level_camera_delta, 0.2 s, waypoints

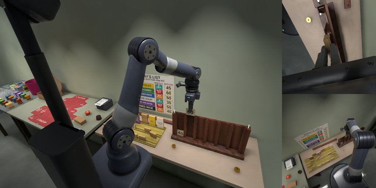R 241 513 732, 1 100 0, 48 0 88, 10. Base. Camera 764, -5 46 89, 99 11 0

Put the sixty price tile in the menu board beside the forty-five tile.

R507502504500500500490 B500500500
